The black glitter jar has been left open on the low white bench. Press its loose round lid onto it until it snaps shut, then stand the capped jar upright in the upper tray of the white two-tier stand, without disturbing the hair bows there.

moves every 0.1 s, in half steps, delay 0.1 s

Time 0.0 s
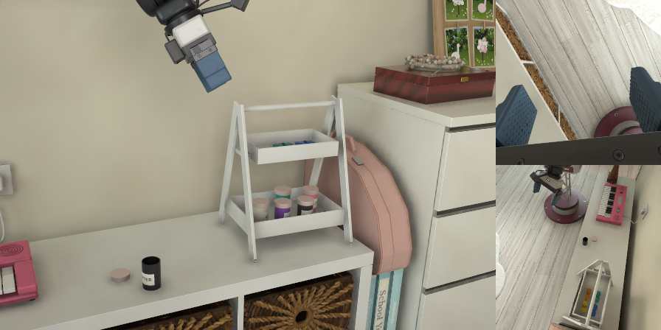C519 R490543479551585486513477404094e389391403

hold
R493510505500496500500
R484526514500490502497
R473548522501482504500
R461566531501474506494
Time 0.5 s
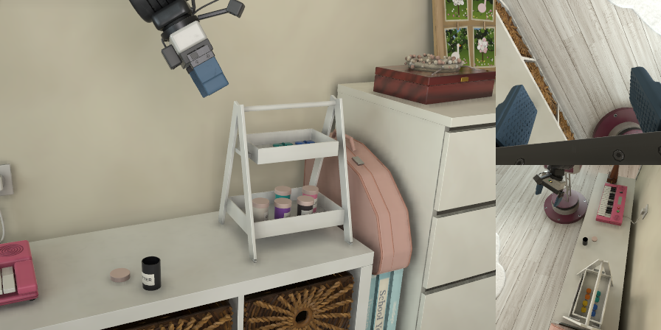C519 R487547481551586489518477404094e389392404

R452580540501468508500
R447584543501466508500
R448586541501466508500
R447584543503464508495
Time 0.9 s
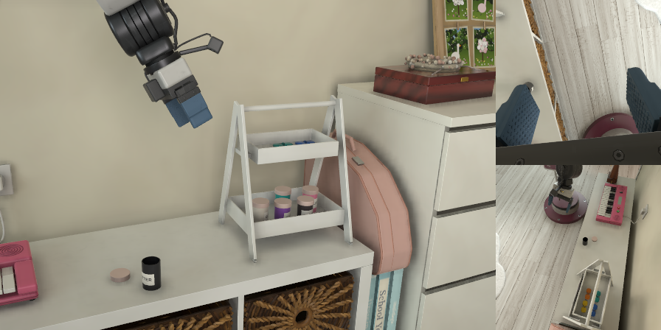C519 R477564489547588500541479411088e392397412

R447586543503464508500
R448586541503464508500
R447584543503464508500
R448584541501464508494
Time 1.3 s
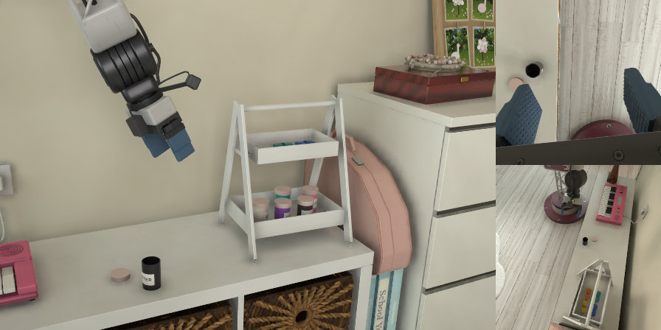C519 R465582498539591513564483425083e395404422

R448584541501464508500
R446586541503464508495
R446586541503464508500
R448586541503464508500
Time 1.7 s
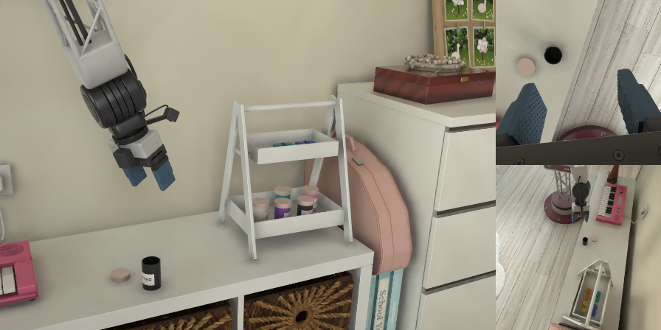C519 R454601507529593523583487445072e398415433

R446588541503466508500
R448590539501466508500
R450590539501466508500
R450590537503466508497
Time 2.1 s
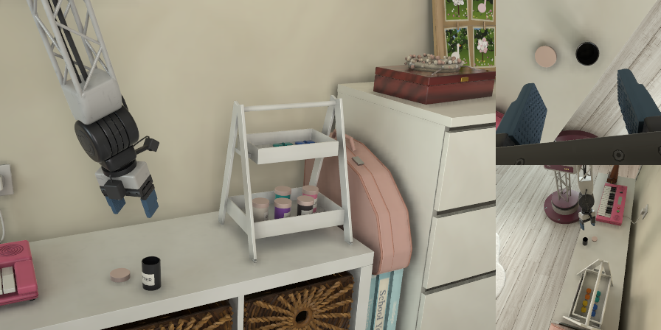C519 R442620515517594529594493468072e400428445

R455586534503468508500
R461580531503470507496
R469566522501476506500
R480544515501484504500
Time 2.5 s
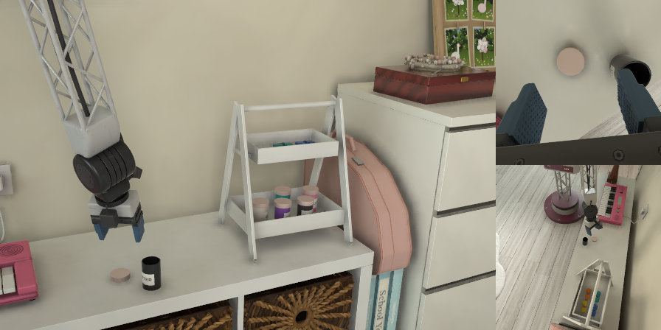C519 R433638522504594533600499490068e402443456

R491524509
R497510504500498500500
hold
hold
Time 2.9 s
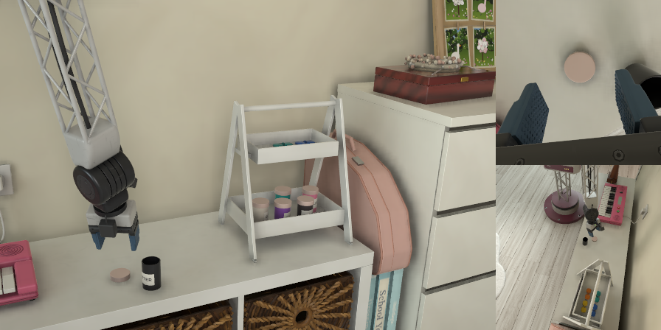C519 R431643524502594533600500496068e403449460

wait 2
R499520506500506500497
R498540512500510500496
R498554514500512500500
R500556516502512500500
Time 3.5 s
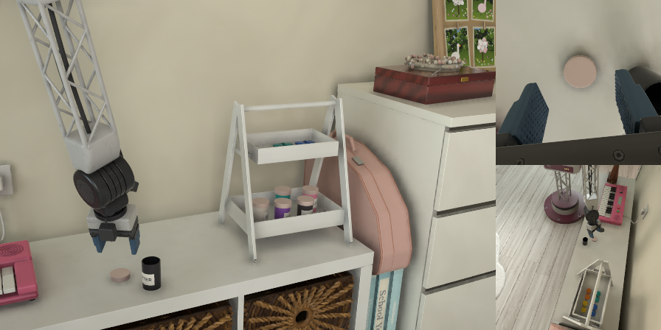C519 R431647525503595533600500492068e403453461

R499554510502510500500
R499546506
R500538502500502500500
R500532500
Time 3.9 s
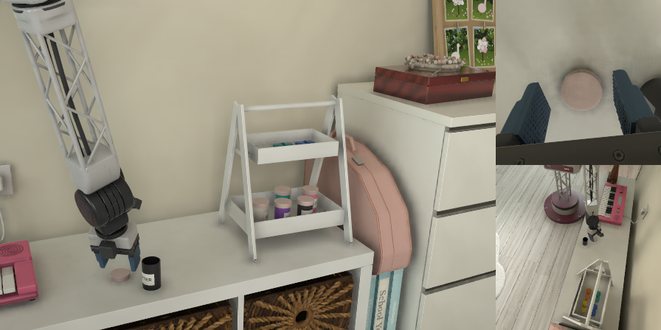C519 R431658527505594533599500485064e402465462

R500518500
hold
hold
hold
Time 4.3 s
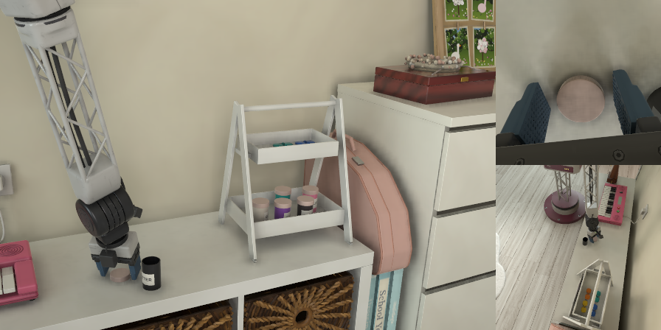C519 R430663527505594533599500485064e402469462

R500500500500500500470
hold
hold
hold
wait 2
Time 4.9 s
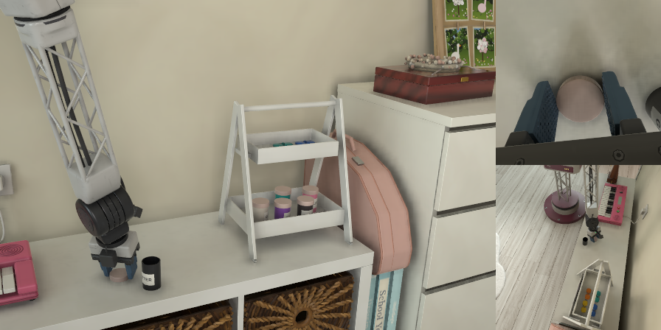C519 R431663527505594533599500485046e402469462

R500496500
R500480500
R500458502
R500432502
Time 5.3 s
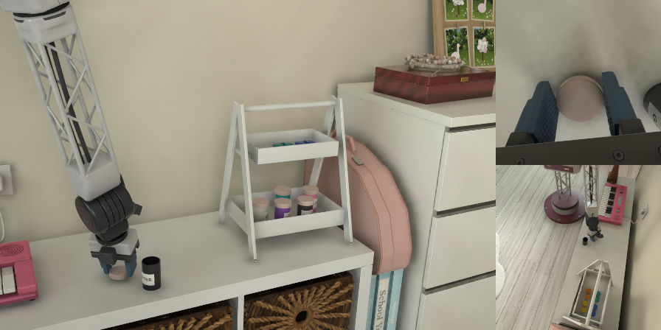C519 R430660527505594533599500485046e402467462

R500414498
R507404495500498500500
R516406486500494500500
R541426468498488500500
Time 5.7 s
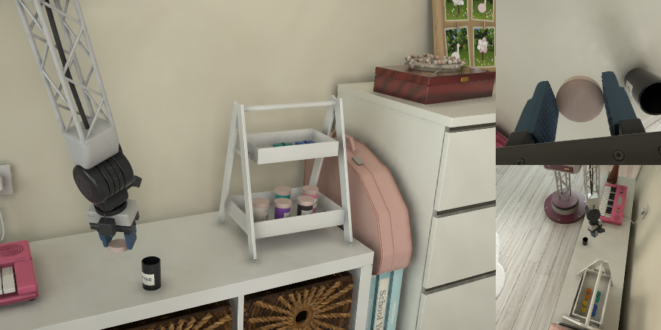C519 R432641527505594534599500485046e401451460

R564454449498482500500e559446482
R569480441500482500500
R564496447500482500500
R550500461500486500500
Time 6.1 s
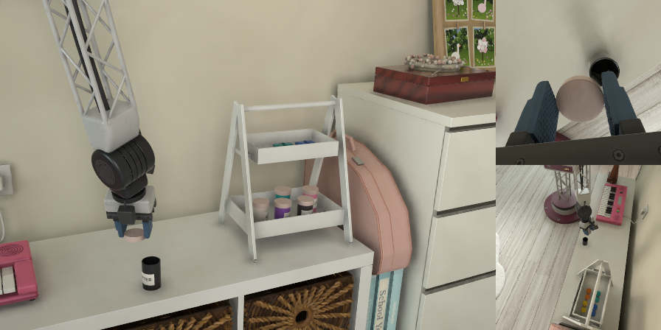C519 R444632516501594534600500498046e411438455

R532502474498492500500
R516500488
R505500497500498500500
hold
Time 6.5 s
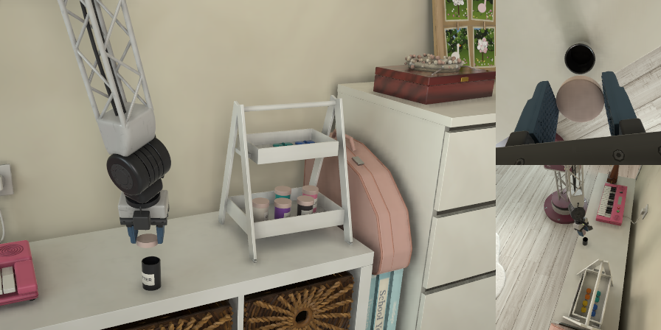C519 R450632512499594533600500503046e418438452

R500500500
R500502502
R500512512
R499524524
R500536530
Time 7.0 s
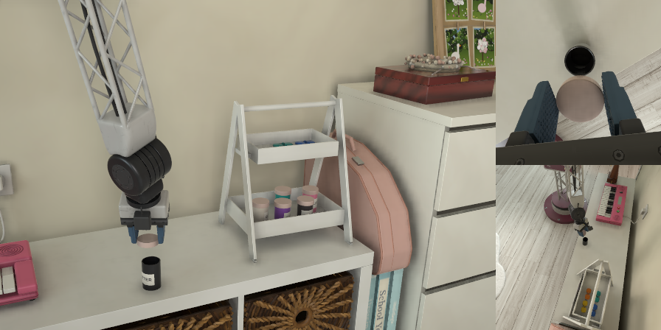C519 R450633513499594533600500504046e418439453

R502542531
R501542520
R499540510
R500530502
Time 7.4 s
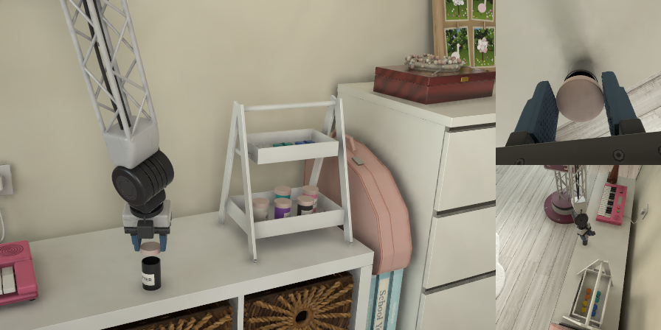C519 R450641519499594533600500504046e419447458

R500520500
R500514500
R500512500
hold
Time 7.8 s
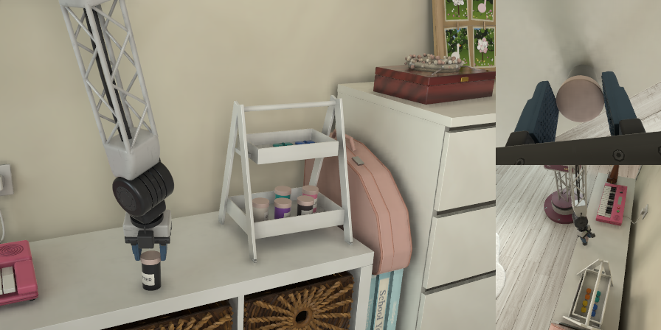C519 R450647519499594533600500504046e420452459

hold
R500500500
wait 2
R500504500
R500508500
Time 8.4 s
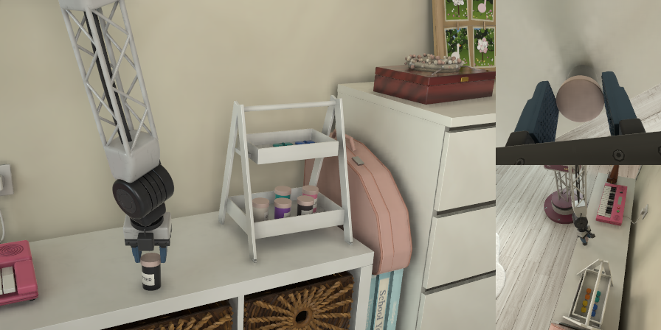C519 R450648519499594533600500504046e420453460

R500512500
R498512500
R498514498
R498518498
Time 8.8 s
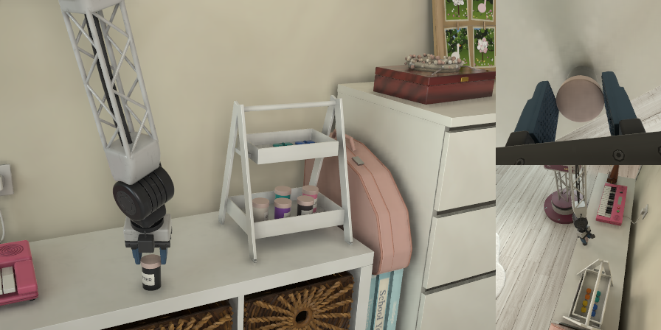C519 R450649519499594533600500504046e420454460

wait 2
R498510500
R498502500500500500512
R500500500
hold
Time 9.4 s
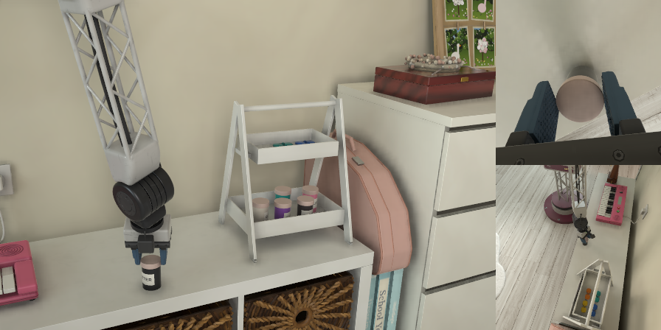C519 R450649519499594533600500504046e420454460

hold
hold
R500504500508498501500
R498508502518496503500
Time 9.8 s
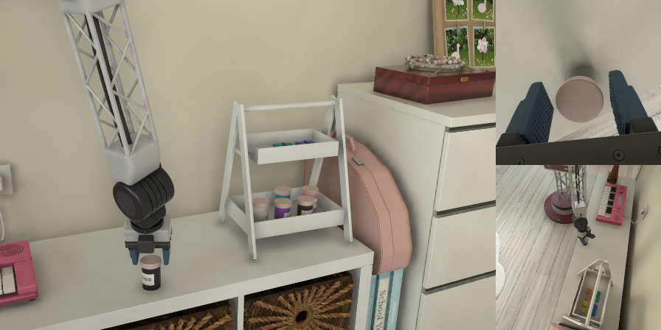C519 R450649519499594534600500504058e420454460

R498512502526494502500
R500514502532492503500
R500514500536490503500e506544458
R500512500538490503500
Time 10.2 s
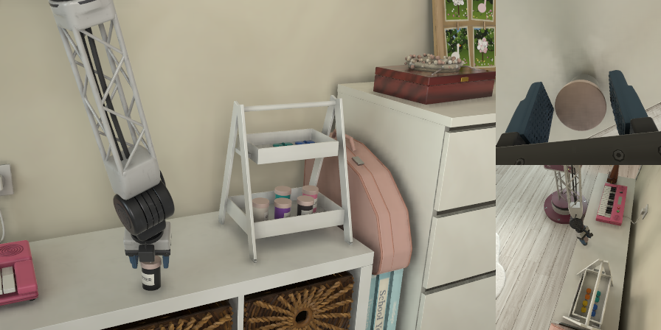C519 R450651520495587549600501508058e418462451

R500512500536492503500
R500512500534492503500
R500510500528494502500
R500506500520496503500
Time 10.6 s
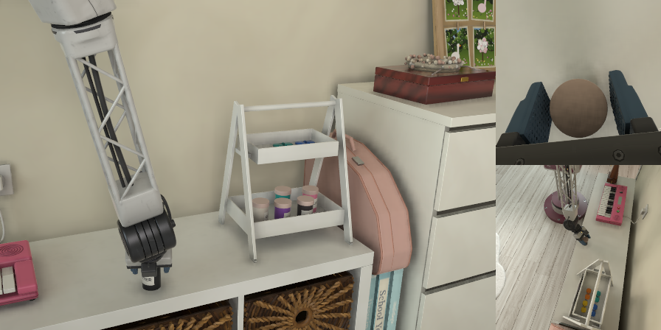C519 R450654520489571569599500515058e421471445

R498504500512498502500
hold
hold
hold
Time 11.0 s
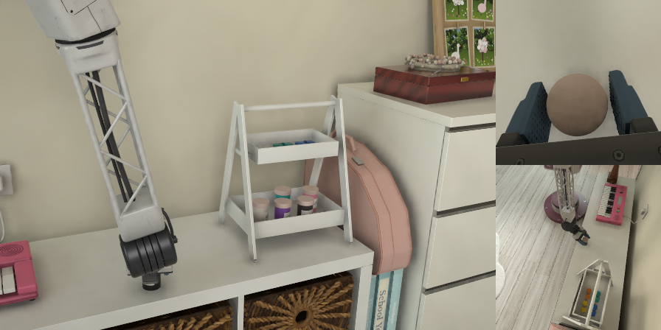C519 R449655520487564576599500517058e423475444

R500500500500500500477
hold
hold
hold
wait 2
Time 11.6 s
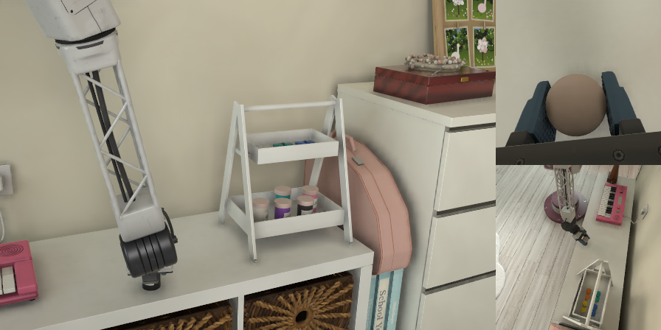C519 R449655520487564576599500517045e423475444

R500496500
R502480500
R504460501
R518438505500498500500
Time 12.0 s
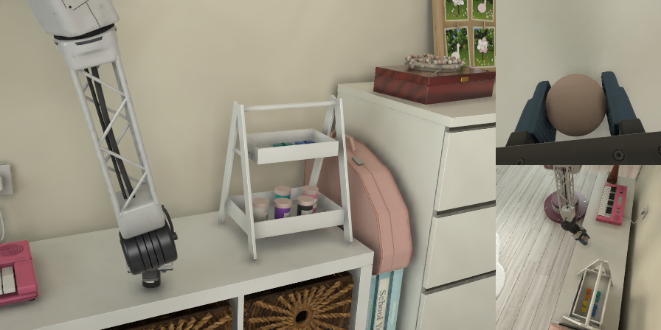C519 R450652520487564576599500517045e422473443

R535422507
R553418512498496500500
R567422514500494500500
R573424515500494502500
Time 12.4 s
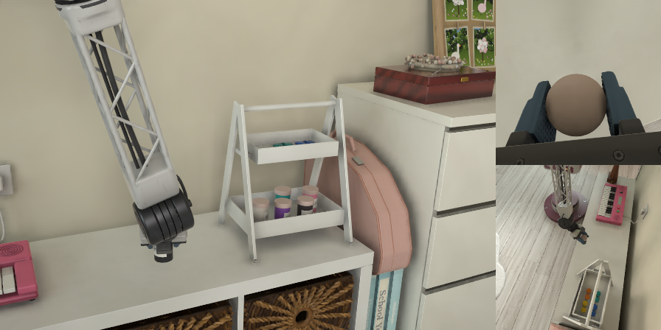C519 R458636522486564575598499519045e422462439

R572426517500496502500
R574426521500496500500
R573428525500494500500
R574430531
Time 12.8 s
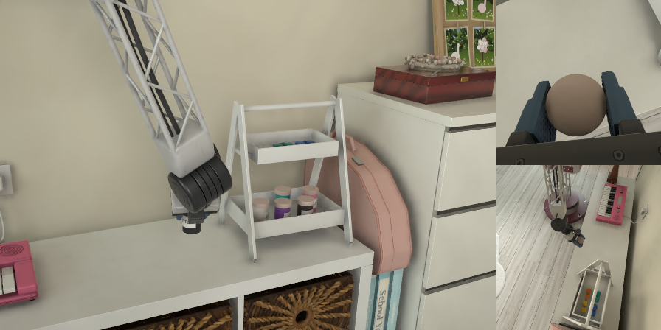C519 R474620526482564575597500523045e427453435

R573434539500496500500
R573438543500496500500
R574438547500496498500
R571440551500496498500
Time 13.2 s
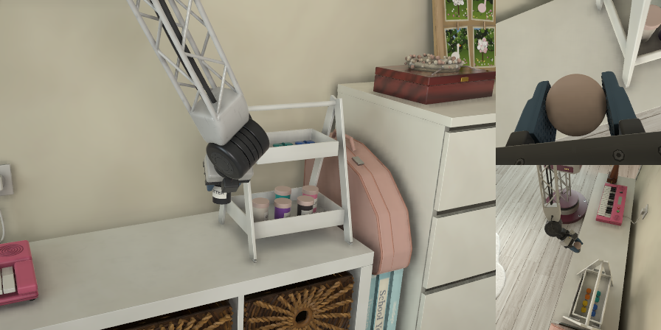C519 R490606534480564574597500526045e431448434

R571442553500496500500
R569444554500496500500
R568446558500496500500
R568446562
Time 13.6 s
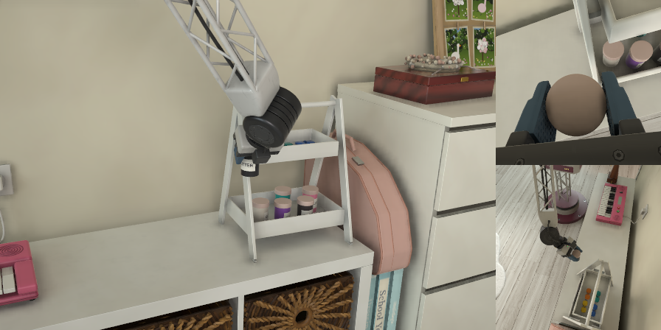C519 R505593546478564573596500529045e436447437

R568450562502496500500
R562454558
R553460550500498500500
R539470538
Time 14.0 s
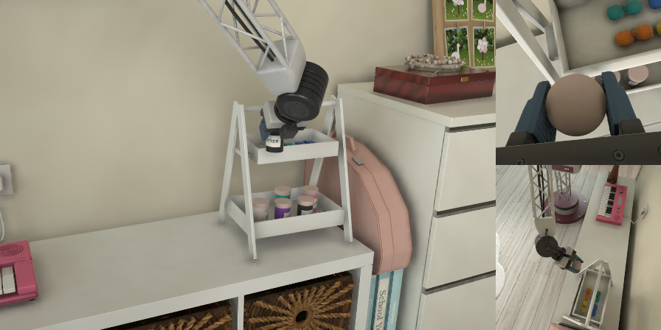C519 R519583559476564573595500532045e441451441

R525482526
R512490512
hold
hold
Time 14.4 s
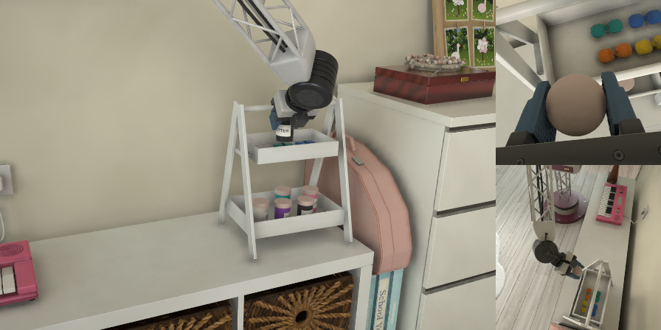C519 R524579564476564573595500532045e443453443

R500500500500498500500
hold
hold
R498500502
R494504513
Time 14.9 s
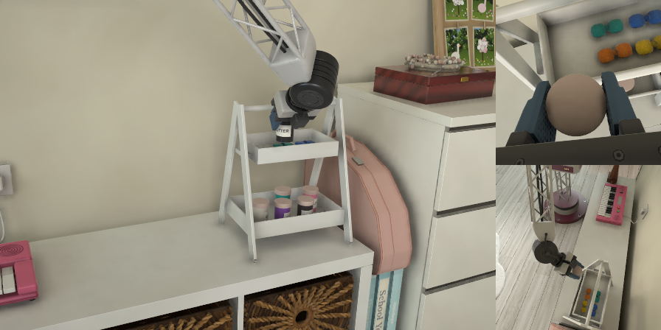C519 R524579564475564572595500533045e443454443

R488508529
R484510542
R480510552
R480512554
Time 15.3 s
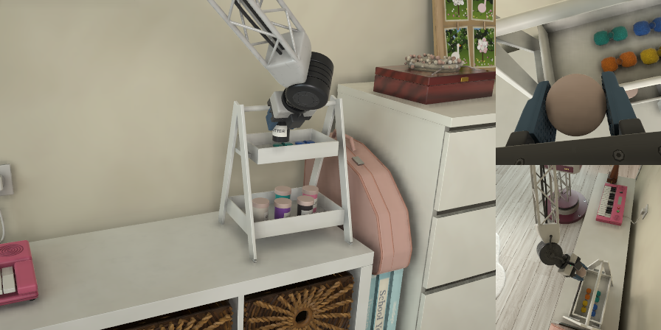C519 R521581569475564572595500533045e443456446

R479514549
R487516536
R491522523
R494528511
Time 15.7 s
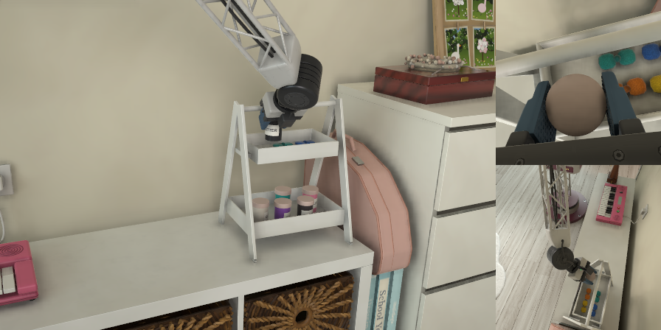C519 R517584579475564572595500533045e441460452

R497528506
R500530502
R500530502
R500526502
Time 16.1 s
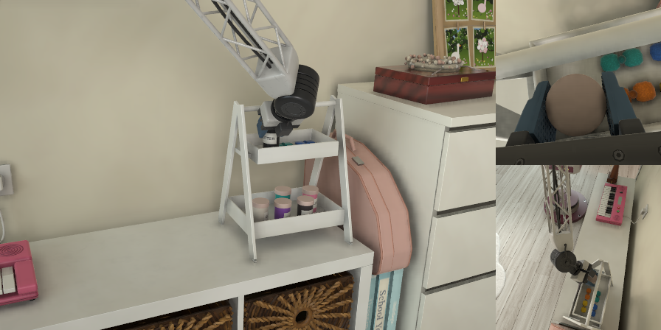C519 R516590581475564572595500533045e442464455

R500520500
R500510500
hold
hold
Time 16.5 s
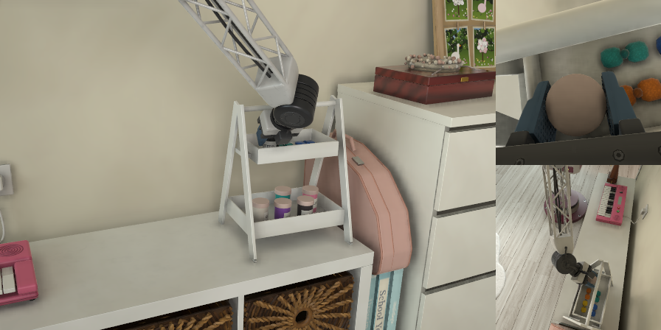C519 R516594581475564572595500533045e443467456

R500500500500500500511
hold
hold
hold
hold
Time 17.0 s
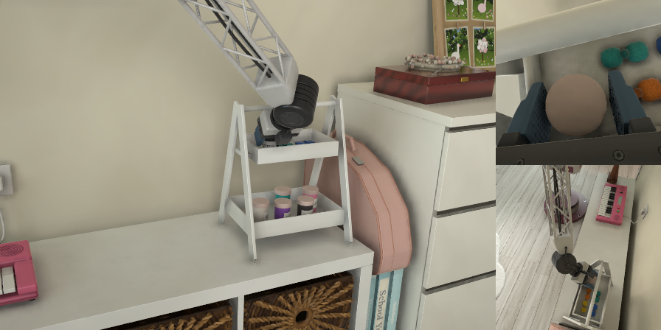C519 R516594581475564572595500533056e443467456

hold
R503494494
R507484481
R511468465
R515454454
R518442446500500500517
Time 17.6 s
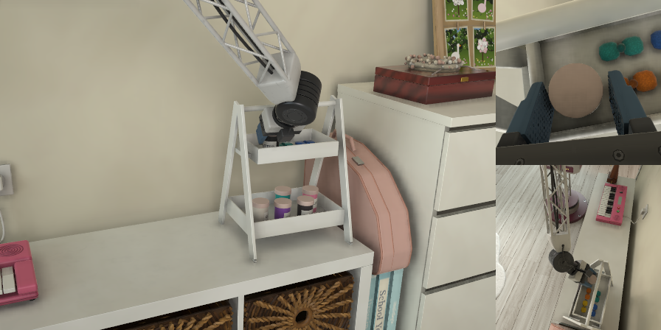C519 R518591577475564573595500533056e443464453

R521434440
R518432444500500500532
R515438454
R513450466500500500531
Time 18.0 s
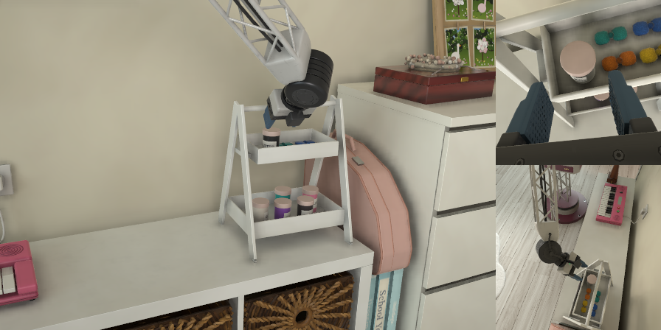C519 R522577566475564573595500532063e442452444

R507466477
R502482486
R501492494
hold
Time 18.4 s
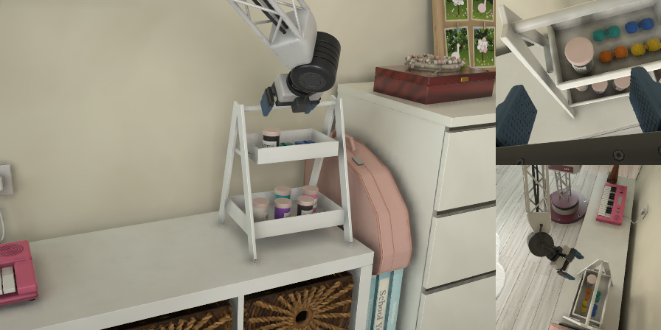C519 R524569560476564573595500532094e441446439

hold
hold
hold
hold
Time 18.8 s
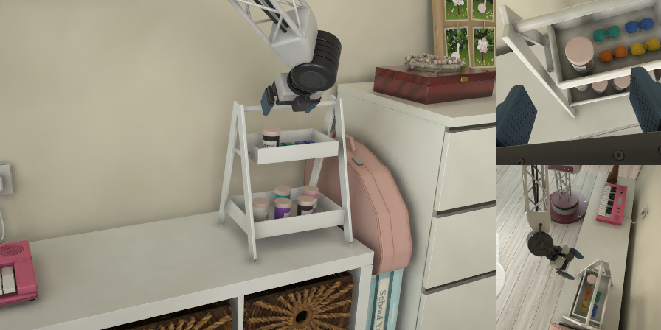C519 R524569560475564573595500532094e441446439

hold
hold
hold
hold
